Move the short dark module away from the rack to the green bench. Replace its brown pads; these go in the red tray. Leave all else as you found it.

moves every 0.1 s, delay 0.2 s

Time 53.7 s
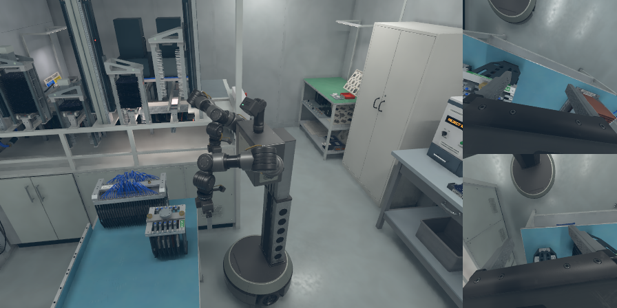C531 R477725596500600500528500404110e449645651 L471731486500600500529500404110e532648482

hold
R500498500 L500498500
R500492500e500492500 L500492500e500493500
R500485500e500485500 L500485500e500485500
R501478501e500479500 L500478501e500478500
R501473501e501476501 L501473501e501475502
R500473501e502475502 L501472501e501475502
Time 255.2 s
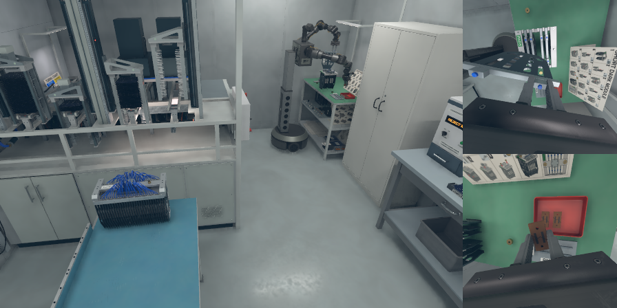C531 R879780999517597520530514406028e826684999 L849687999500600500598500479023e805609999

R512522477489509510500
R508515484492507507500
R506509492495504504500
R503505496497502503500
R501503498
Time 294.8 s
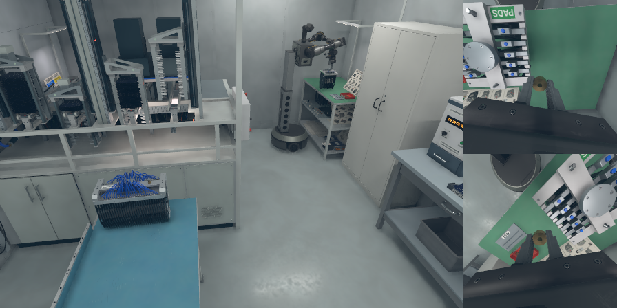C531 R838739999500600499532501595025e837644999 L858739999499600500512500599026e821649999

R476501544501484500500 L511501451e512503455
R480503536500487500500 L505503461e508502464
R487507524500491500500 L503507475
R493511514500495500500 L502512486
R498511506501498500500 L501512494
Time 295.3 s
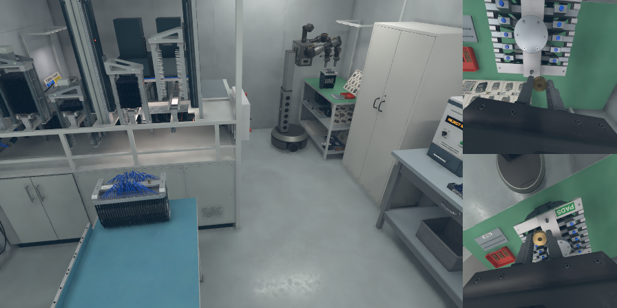C531 R826739999500600500504500600025e831645999 L866740999500600501506499600026e827652999

R500508501 L501508498
L500503500
hold
hold
hold
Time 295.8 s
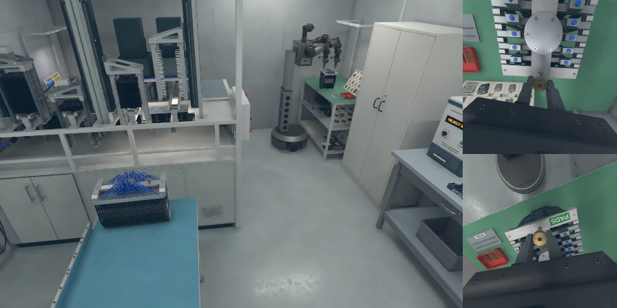C531 R826744999500600500501500600025e832648999 L866744999500600500506500600026e827654999

R500500501
hold
hold
R500502499 L499503499
R500505500 L499507500
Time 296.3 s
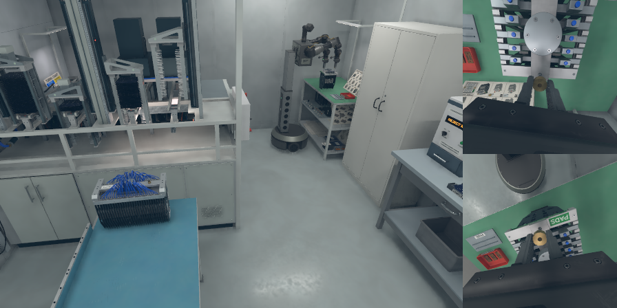C531 R825744999500600500501500600025e831648999 L866744999500600500506500600026e827654999

R500508500 L499510500
R500509500 L500511500
R501509500 L500509500
R501508500 L499506500
R500506499
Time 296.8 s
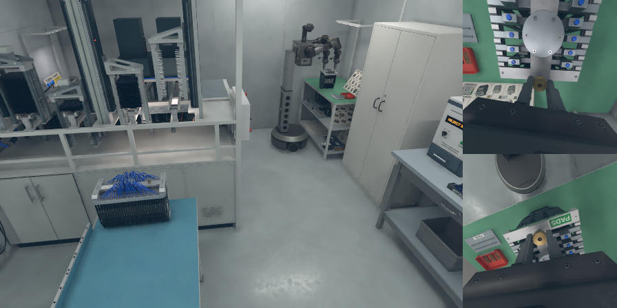C531 R825747999500600500501500600025e832651999 L866748999500600500506500600026e828658999

R499504499
L500500500
hold
hold
hold
R499502499
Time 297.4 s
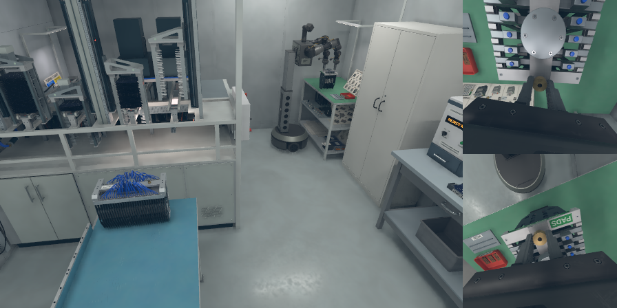C531 R826748999500600501501499600025e832651999 L866749999500600500506500600026e828658999

R500496500
R500491500
R500490500
R499492500
R499495500
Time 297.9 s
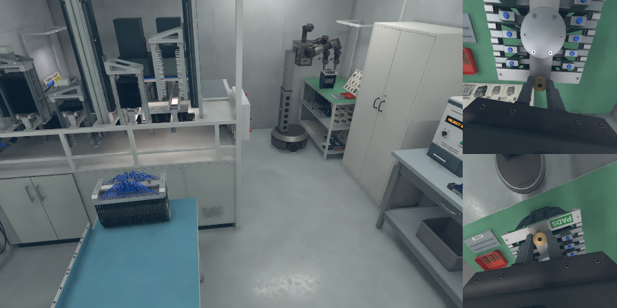C531 R826747999500600500501500600025e832650999 L866749999500600500506500600026e828658999

R500497500
hold
hold
hold
R500503499
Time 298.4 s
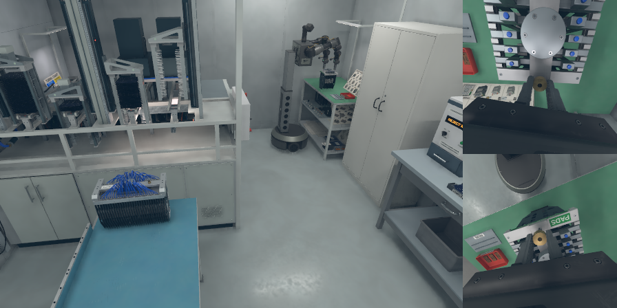C531 R826745999500600500501500600025e832649999 L866749999500600500506500600026e828658999

R500506499
R500508499
R500507500
R499506500
R499504500
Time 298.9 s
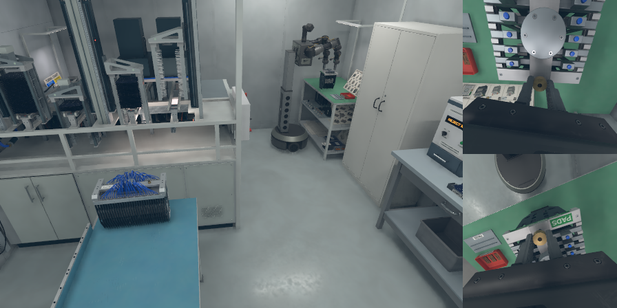C531 R826748999500600500501500600025e832651999 L866749999500600500506500600026e828658999

R499504500
hold
hold
hold
hold
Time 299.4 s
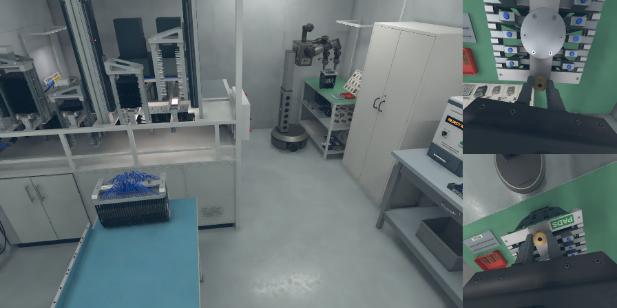C531 R826750999500600500501500600025e832652999 L866749999500600500506500600026e828658999

hold
hold
R500499499
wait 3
R500501499 L500501499
R500503499 L500503499
R500504499 L500504499
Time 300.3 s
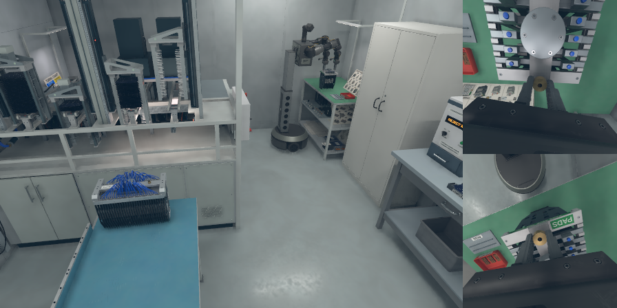C531 R825749999500600501501499600025e832652999 L866749999500600500506500600026e828658999

R500504499499504500500 L500504500500503500500
R500503499499523500500 L500502500500523500500
R500502499500544500500 L500501500500544500500e499490495
R500500499500556500500 L500501500500556500500
R500500499500559500500 L500501500500558500500e498485492
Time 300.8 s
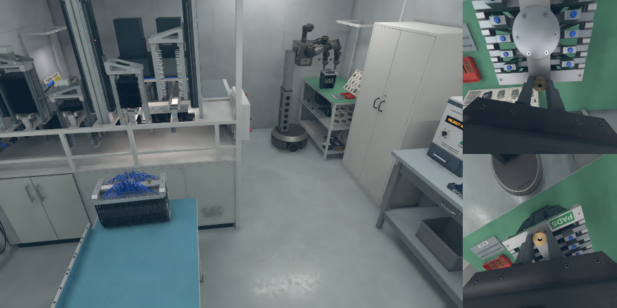C531 R825751999500600500541500591025e833655999 L866751999500600500546500589025e828657999

R500500499500559500500e502507498 L500501500500559500500
R500500499500559500500e500501500 L500501500500559500500
R500500499500559500500e499497501 L499501499500559500500e499494495
R500500499500559500500e499498500 L499501499500559500500e501500497
R500500499500558500500e500501500 L499501499500559500500e501502500
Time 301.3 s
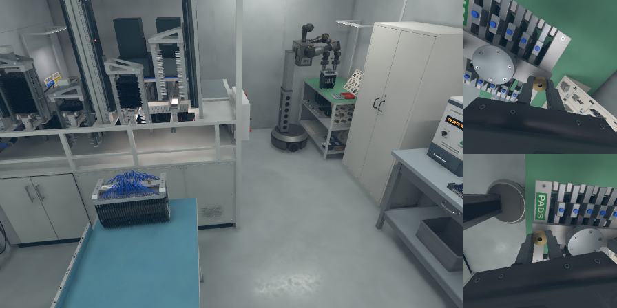C531 R825751999500600500598500520025e834658999 L866751999500600500599500515025e827651999

R500500499500559500500e500500500 L499501499500559500500e501502499
R500500499500559500500 L499501499500558500500e500500499
R500500499500558500500e500499500 L499501499500558500500e500501499
R500500499500558500500 L499501499500559500500e500501501
R500500499500559500500e499496501 L499501500500559500500e501502500
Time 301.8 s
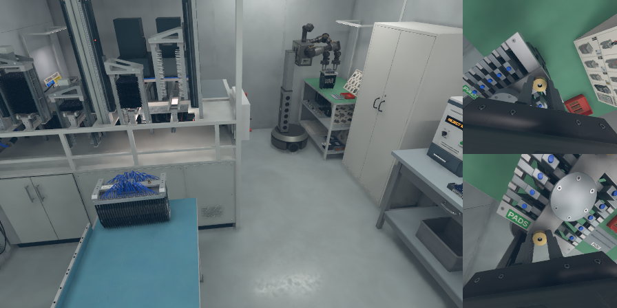C531 R825751999500600500567500426025e834659999 L866751999500600500563500422025e827651999

R500500499500559500500 L499501500500559500500e501502499
R500500499500558500500e500498500 L499501500500558500500e500501500
R500500499500559500500e500499500 L499501500500559500500e501503500
R500500499500559500500e500501500 L499501500500559500500e500500500
R500500499500559500500e500500500 L499501500500559500500e500501500
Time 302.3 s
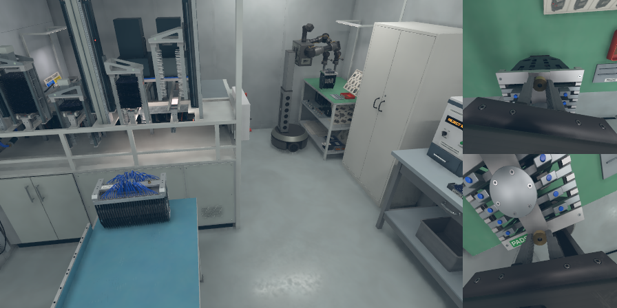C531 R825751999500600500470500405025e834658999 L866751999500600500464500407025e827651999

R500500499500559500500e500500500 L499501500500558500500e500502501
R500500499500559500500e500497500 L499501500500559500500e500501500
R500500499500559500500 L499501500500559500500e500500500
R500500499500558500500e500499500 L499501500500558500500e501502501
R500500499500558500500e500500499 L499501500500558500500e501501500
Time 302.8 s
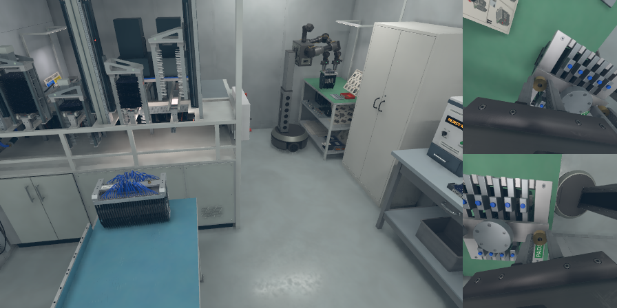C531 R825751999500600500402500480025e834659999 L866751999500600500401500485025e827651999

R500500499500558500500e501502499 L499501500500558500500e500500500
R500501499500555500515e500501500 L499501500500555500515
R500501499500536500500 L499501500500536500500
R500500499500514500500 L499501500500514500500
hold
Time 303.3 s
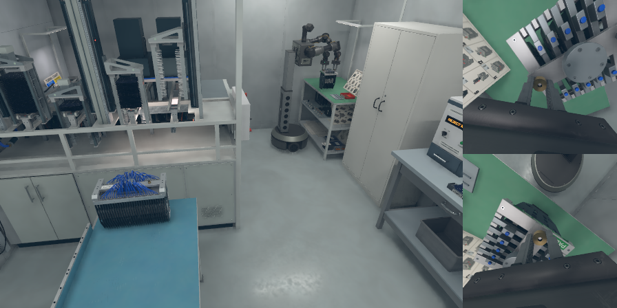C531 R826751999500600500424500565040e834659999 L866751999500600500428500569025e827649999

R500500500500500500500
hold
R500500500500496500500 L500500500500496500500
R500500500500477500500e498493502 L500500500500477500500
R500500500500456500500 L500500500500456500500
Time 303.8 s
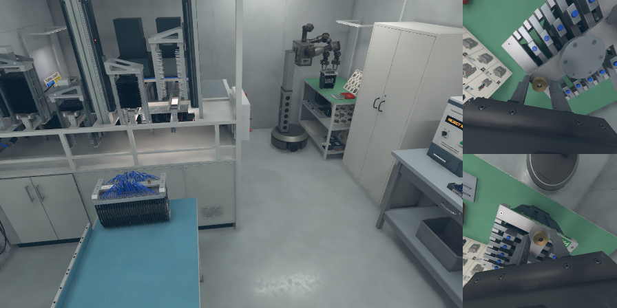C531 R826751999500600500422500563040e834659999 L866752999500600500426500567040e827649999

R499500501500444500500 L500500500500444500500
R500499501500441500500e495485504 L500500500500441500500
R500499500500441500500 L501500500500441500500
R500500500500441500500e493482505 L500500500500442500500
R499500500500441500500 L500500499501441500500
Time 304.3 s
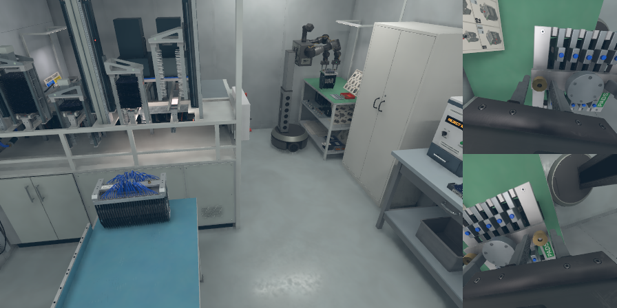C531 R826751999500600500402500480040e832653999 L866751999500600500401500485040e828656999

R499499500500441500500 L499499500501441500500
R500499499500441500500e497492502 L499500500500441500500e500506502
R500500499500442500500 L500500500500442500500e500501501
R500500500500442500500e500499500 L500500499500441500500e500500499
R500500500500441500500e501501500 L500500499500441500500e499500500
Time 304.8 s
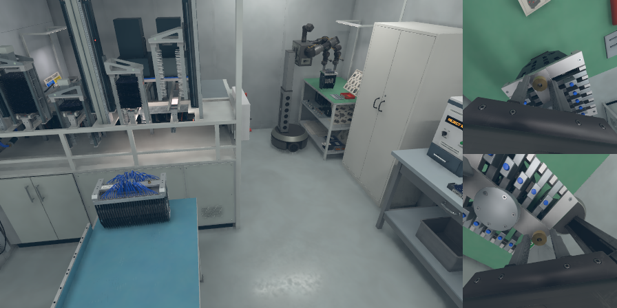C531 R826751999500600500468500405040e829646999 L866751999500600500463500407040e828660999

R500500500500442500500e501502499 L500500500500442500500e500500500
R500500500500441500500e499499500 L500500500500442500500e501499499
R499500500500441500500e500500500 L500500500501441500500
R500500500500441500500e500499500 L499500500501441500500e500500499
R500500500500442500500e501502499 L499500500500441500500e500500500
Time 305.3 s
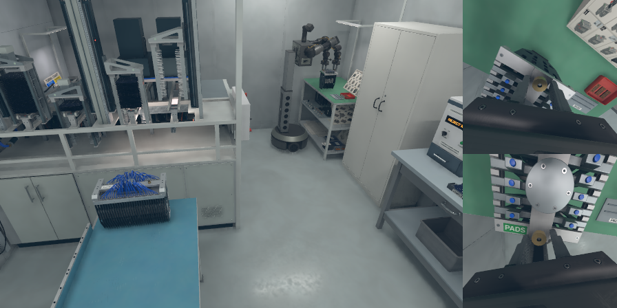C531 R826751999500600500567500425040e829647999 L866751999500600500562500422040e828661999

R500500500500441500500 L500499500500442500500e500499500
R499500500500441500500e501501499 L500500500500442500500e500499500
R500499500500441500500 L500500500500441500500e500500500
R500500500500442500500e501502498 L499500500500441500500e500499500
R500500500500442500500e501501499 L500500500500441500500e500500500
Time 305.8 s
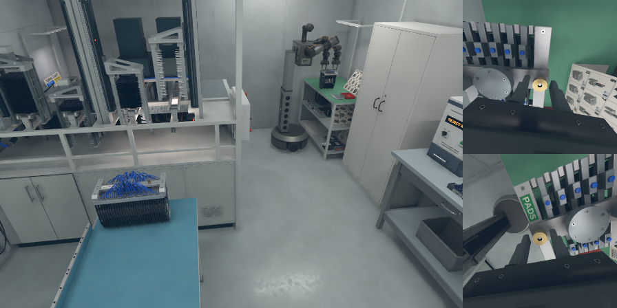C531 R826751999500600500595500530040e829646999 L866752999500600500597500525040e828661999

R500500500500442500500e502503498 L500500500500442500500e500500499
R500500500500442500500 L500500499500442500500e500499499
R500500500500441500500e500500500 L499500500500441500500e500501500
R500500500500445500500 L499499500500445500500
R499500500500465500500 L500500500500465500500
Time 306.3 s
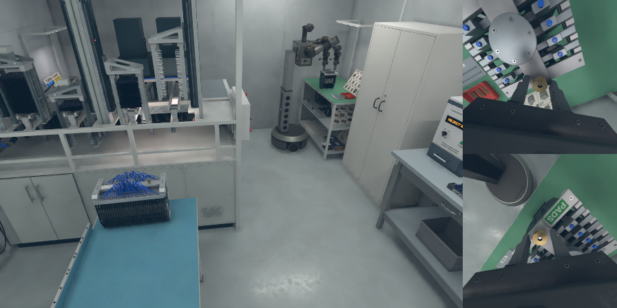C531 R826751999500600500532500595040e829646999 L866751999500600500536500593040e828661999

R500500500500485500500 L500500500500486500500
hold
R500500499500500500460 L500500500500500500460
hold
hold
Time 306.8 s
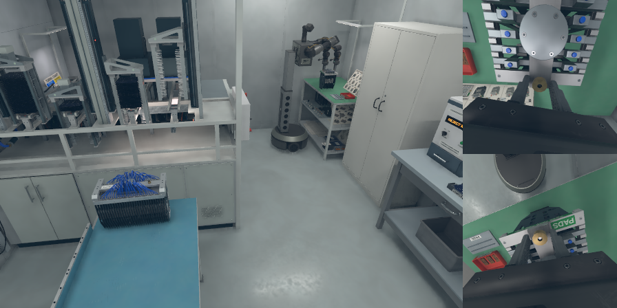C531 R826752999500600500500500600040e829645999 L866752999500600500506500600040e829663999

hold
hold
hold
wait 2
R500499499500524500500 L499499500500523500500
R500499499500547500500 L499500500500547500500e499488496
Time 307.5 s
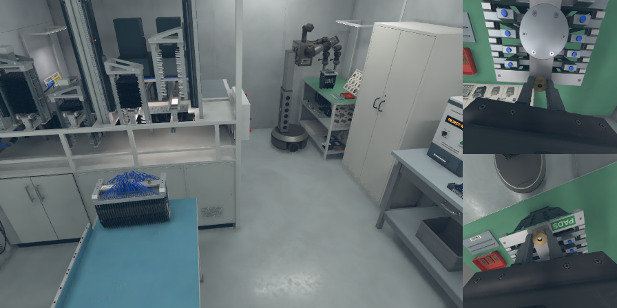C531 R826752999500600500500500600027e829645999 L866752999500600500506500600025e829663999

R500499499500558500500 L499500500500558500500
R500499499500558500500 L499500500500558500500
R500499499500559500500 L499500500500559500500e498485493
R500499499500559500500 L499500500500559500500
R500499499500558500500 L499500500500558500500
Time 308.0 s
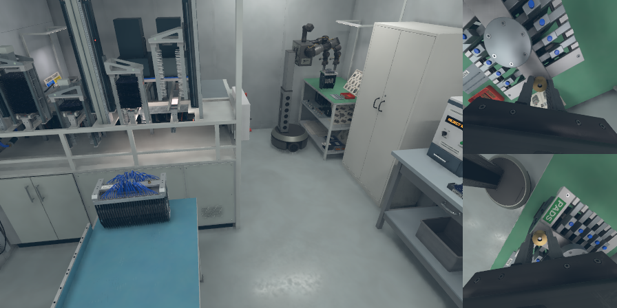C531 R826752999500600500575500566026e832652999 L866752999500600500578500562025e828656999

R500499499500558500500 L499500500500558500500
R500499499500558500500 L499500500500558500500e499493495
R500499499500559500500e502506498 L499500500500558500500e500497498
R500499499500559500500e501501499 L499500500500558500500e500499499
R500499499500558500500e501501499 L499500500500559500500e500500500
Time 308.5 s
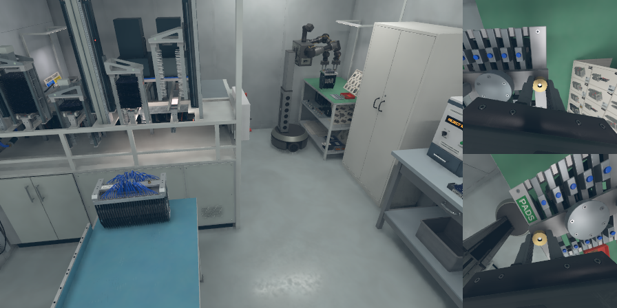C531 R825752999500600500595500469026e834659999 L866752999500600500593500464025e827651999

R500499499500559500500e500499499 L499500500500560500500e500500500
R500499499500558500500e500499499 L499500500500558500500e500500500
R500500499500559500500e500497499 L499500500500558500500e500501500
R501500499500559500500 L499500500500559500500e500500501
R501500499500559500500e500498499 L499500500500559500500e500500500
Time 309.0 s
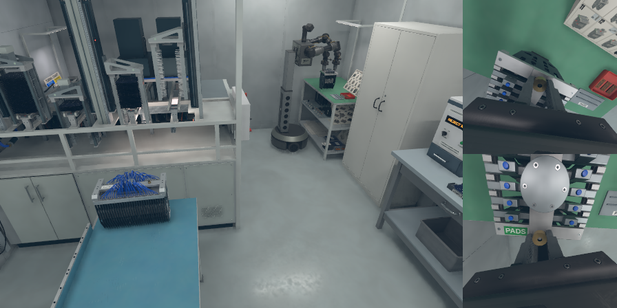C531 R825752999500600500511500401026e834659999 L866752999500600500506500400025e827651999

R501500499500559500500 L499500500500559500500e500500500
R501500499500559499500e500498500 L499500500500559501500e500501500
R501500499500559499500e500499500 L499500500500559501500e500500500
R500500499500559500500e499496501 L499500500500559500500e500500500
R500500498500559500500e500498500 L499500500500559500500e500500500
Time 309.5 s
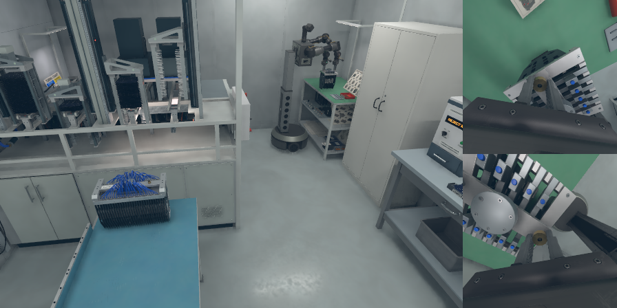C531 R825752999500600500426500433026e834659999 L866752999500600500422500437025e827651999

R500500498500558500500e500501500 L499500500500558500500e500500500
R500500498499559500500e500500500 L499500500500559500500e500500500
R500500498499559500500 L499500500500559500500
R500500498500555500514 L499500500500555500515
R500500498500535500500e502504497 L499500500500535500500
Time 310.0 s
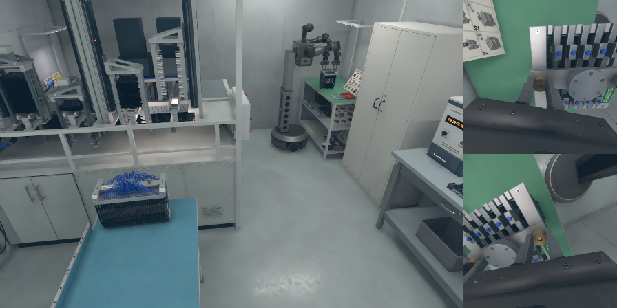C531 R825752999500600500409500541026e834660999 L866752999500600500411500546025e827650999

R500499498500514500500 L499500500500514500500
hold
R499500502500496500500 L500499500500496500500
R500500501500476500500 L500499500500476500500
R500500500500455500500 L500500499500455500500
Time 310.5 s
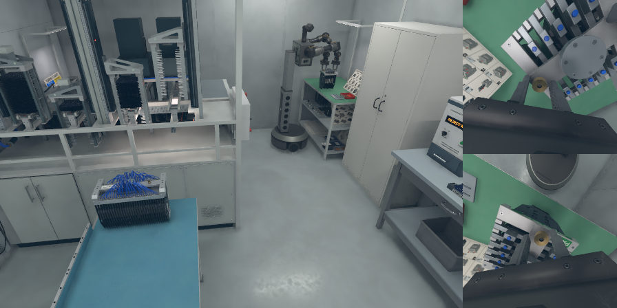C531 R826752999500600500426500567040e835661999 L866752999500600500430500571040e826648999

R500500500500444500500 L500500500500444500500
R499500500499442500500 L501500500500442500500
R499500500499441500500e494484506 L500500500500441500500
R500500500500441500500 L500500501500441500500
R500500500500441500500 L499500500500441500500
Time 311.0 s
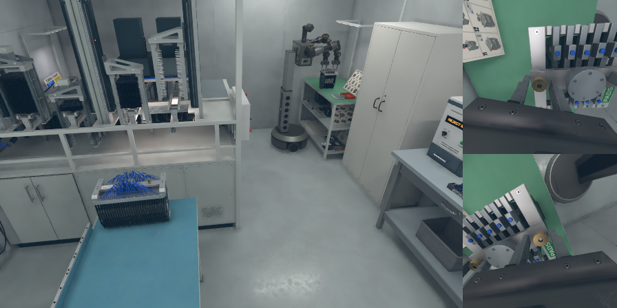C531 R826752999500600500400500491040e833655999 L866752999500600500400500496040e828655999

R500500500500441500500e494485505 L500500500501441500500
R500499500500441500500 L500500499501442500500
R500499500500442500500 L500500499500442500500e501507501
R499499500500441500500e497493502 L500500500500441500500e500502501
R499500500500441500500 L499500501500441500500e500499500
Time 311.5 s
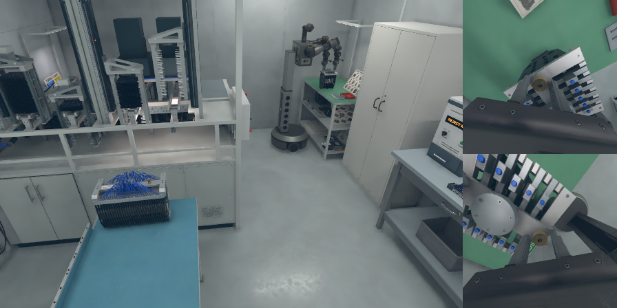C531 R826752999500600500459500409040e830648999 L866752999500600500453500412040e829661999

R500500500500442500500e501500499 L499500500500442500500e499498500
R500500500500441500500e501501498 L500500499500441500500e500500500
R500500499500441500500e502503497 L500500499500441500500e500499499
R500500499500442500500 L500500500500442500500e500500500
R500500500500442500500e501500499 L500499500500441500500e500499499
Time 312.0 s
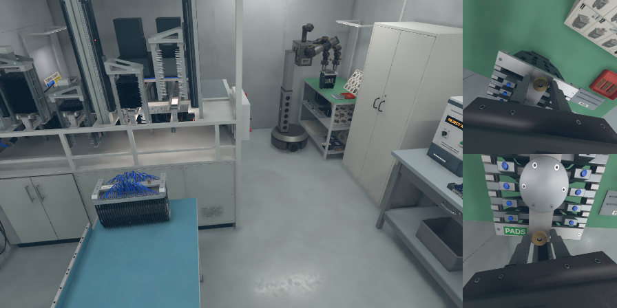C531 R825752999500600500559500419040e829647999 L866752999500600500554500416040e828661999

R499500501500441500500 L499499500500441500500e500498499
R500500500500441500500e501502499 L499500500500441500500
R500499500500441500500e502503498 L500500500500442500500e500502500
R500500500500442500500e502502498 L500500500500442500500e500501499
R500500500500442500500e500500500 L501499499500441500500e500498498
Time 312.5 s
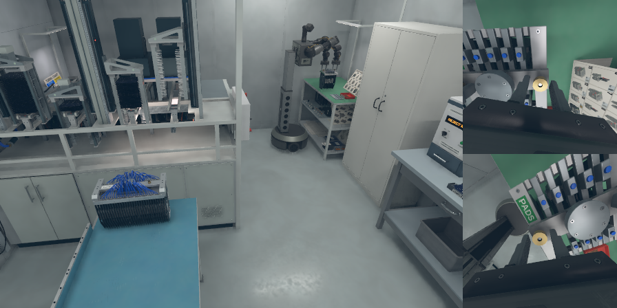C531 R825752999500600500598500520040e829647999 L866752999500600500599500515040e828661999

R500500499500441500500e499499500 L499500500500441500500e501501500
R499499500500441500500e500500500 L499500500500441500500e500500499
R499499500500441500500e499498501 L499500500500441500500
R500500500500445500500 L500500500500445500500e501506500
R500500500500465500500 L500500500500465500500
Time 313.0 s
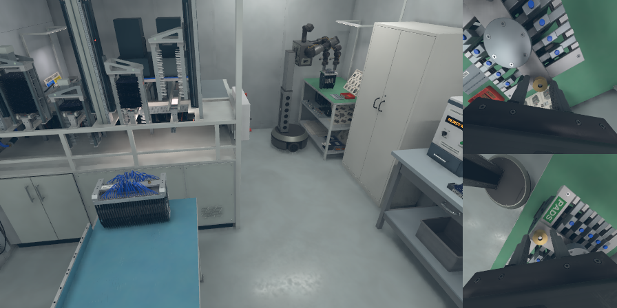C531 R825752999500600500541500591040e829647999 L866752999500600500546500589040e829662999

R500500500500486500500 L500500500500486500500
hold
R500500499500500500460 L500500500500500500460
hold
R500500500
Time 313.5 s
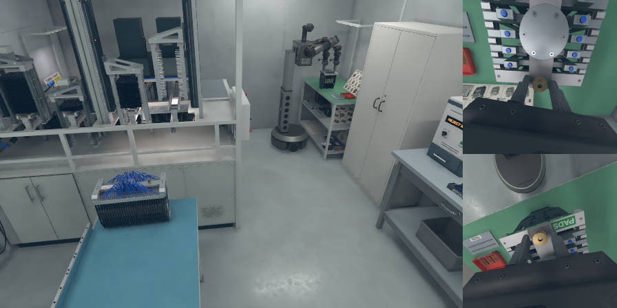C531 R825752999500600500500500600040e828645999 L866752999500600500506500600040e829663999

hold
hold
hold
hold
hold
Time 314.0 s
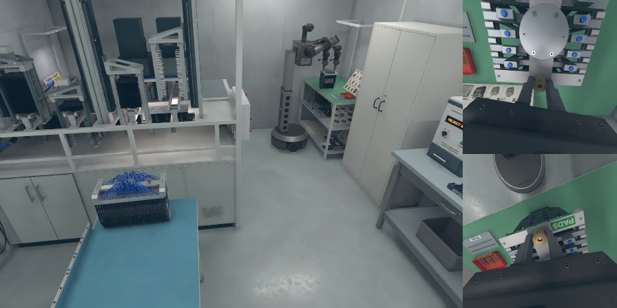C531 R826752999500600501501499600027e828645999 L866752999500600500506500600025e829663999

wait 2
R500500499499523500500 L500500500500523500500e499492498
R500500499499547500500 L500500500500547500500
R500500499500558500500 L500500500500558500500
R500500499500559500500 L500500500500559500500
R500500499500559500500 L500500500500559500500e498484494
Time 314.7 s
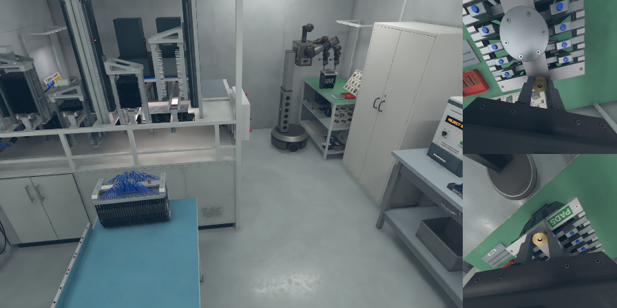C531 R826752999500600500550500586027e830649999 L866752999500600500555500584025e828659999

R500500499500559500500 L499500499500559500500
R500500499500558500500 L499500499500558500500
R500500499500558500500 L499500499500558501500
R500500499500559500500 L499500499500559501500
R500500499501559500500e504511496 L499500499500559500500e499497498
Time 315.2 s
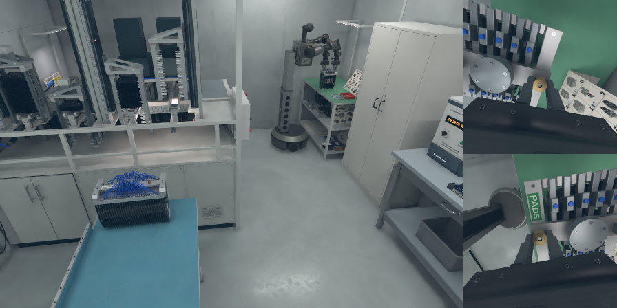C531 R825752999500600500600500500027e833656999 L866752999500600500600500495025e827653999

R500500499500559500500e501502499 L499500500500559500500e500501500
R500500499500559500500 L499500500500559500500e500500501
R500500499500559500500e500499500 L499500500500559500500e500499499
R500500499500559500500e500499500 L499500500500558500500e500500501
R500500499500559500500e499496500 L499500500500559500500e501502500
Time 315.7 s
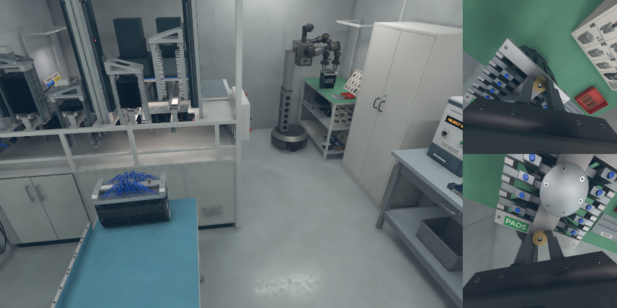C531 R825752999500600500550500413027e834659999 L866752999500600500545500411025e827651999

R500500499500559500500 L499500500500560500500e501503501
R500500499500558500500e500500499 L499500500500558500500e501502500
R500500499500559500500e500499499 L499500500500558500500e500500500
R500500499500559500500e501500499 L499500500500559500500e500501500
R500500499500559500500e500499499 L499500500500559500500e500499499
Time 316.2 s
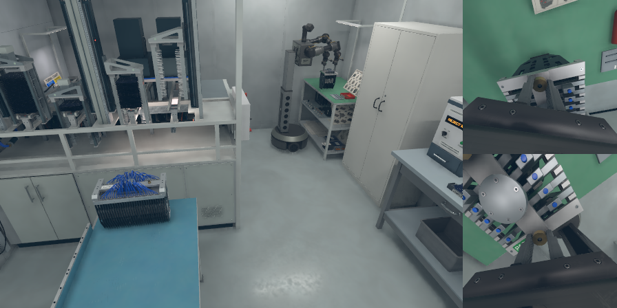C531 R825752999500600500450500413027e834659999 L866752999500600500446500416025e827651999

R500500499500558500500e500499499 L499500500500558500500e500500500
R500500499500559500500e500498499 L499500500500559500500e500501502
R500500499500559500500 L499500500500559500500e500500500
R500500499500559500500e500499499 L499500500500558500500e500499500
R500500499500559500500e500500500 L499500500500559500500
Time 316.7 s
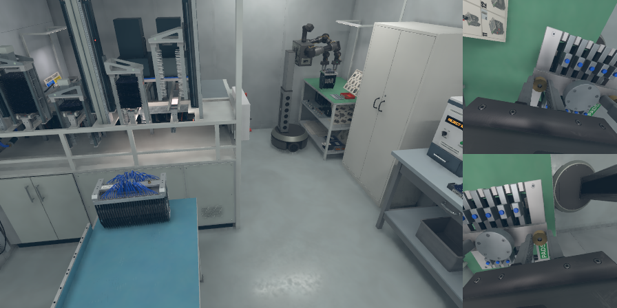C531 R825752999500600500400500500027e834660999 L866752999500600500400500505025e827651999

R500500499500555500513 L499500500500555500515
R500500499500535500500 L499500500500535500500
R500500499500515500500 L499500500500515500500
hold
hold
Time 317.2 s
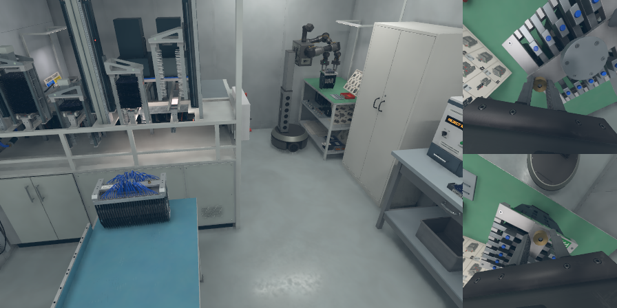C531 R826752999500600500426500568040e835662999 L866752999500600500430500571025e826648999

hold
hold
hold
R500500499500496500500 L501500500500496500500
R500500500500476500500 L501500500500476500500
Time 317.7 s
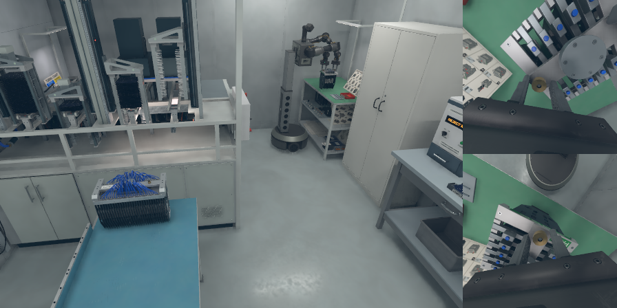C531 R825752999500600500426500567040e835662999 L865752999500600500430500571040e826648999

R500500500500455500500e497486502 L500500500500455500500
R499500501500444500500 L499500500500444500500
R499499500500442499500 L500499501500442500500
R500500500500442500500 L500499500500441500500
R500500500500441500500e495485504 L500500500501441500500
